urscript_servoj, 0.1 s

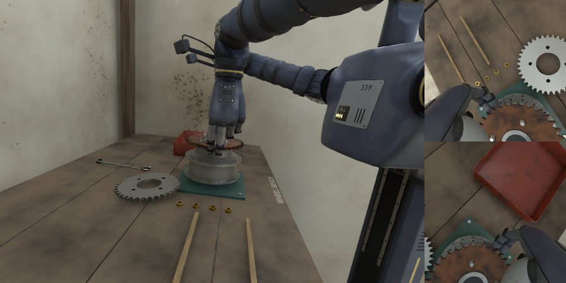R joints 108 39 -99 113 105 -85 169, 459 -87 142, 7 62 -78, -9 -77 -63, 66, tips 15 9 124, 24 90 125, 6 91 125, -10 40 66, -21 39 59. L joints 107 25 -98 102 106 -84 158, 471 10 141, -8 -63 -78, -9 -77 63, 67, tips 15 -9 125, 24 -92 125, 6 -91 125, -10 -40 66, -21 -39 60. Torso joints 638. Base. Camera 544 514 246, -13 -96 -23, -99 11 8
servoj([1.8931, 0.6761, -1.7295, 1.9651, 1.8272, -1.4841, 2.9518]) # right
rq_move(78) # right
set_thumb([0.015, 0.009, 0.124]) # right
set_index([0.024, 0.090, 0.125]) # right
set_middle([0.006, 0.091, 0.125]) # right
set_ring([-0.010, 0.040, 0.066]) # right
set_little([-0.021, 0.039, 0.059]) # right
servoj([1.8672, 0.4414, -1.7162, 1.7840, 1.8440, -1.4648, 2.7625]) # left
rq_move(77) # left
set_thumb([0.015, -0.009, 0.125]) # left
set_index([0.024, -0.092, 0.125]) # left
set_middle([0.006, -0.091, 0.125]) # left
set_ring([-0.010, -0.040, 0.066]) # left
set_little([-0.021, -0.039, 0.060]) # left
set_torso([0.638])
set_base([0.000, 0.000, 0.0000])

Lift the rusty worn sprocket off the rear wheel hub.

servoj([1.9033, 0.6723, -1.7137, 1.9623, 1.8427, -1.4837, 2.9539]) # right
rq_move(117) # right
set_index([0.023, 0.081, 0.125]) # right
set_middle([0.007, 0.081, 0.125]) # right
set_little([-0.021, 0.039, 0.060]) # right
servoj([1.8760, 0.4370, -1.6995, 1.7818, 1.8591, -1.4667, 2.7647]) # left
rq_move(114) # left
set_index([0.023, -0.081, 0.126]) # left
set_middle([0.006, -0.082, 0.125]) # left
set_ring([-0.010, -0.040, 0.067]) # left
set_base([0.000, 0.000, -0.0001])
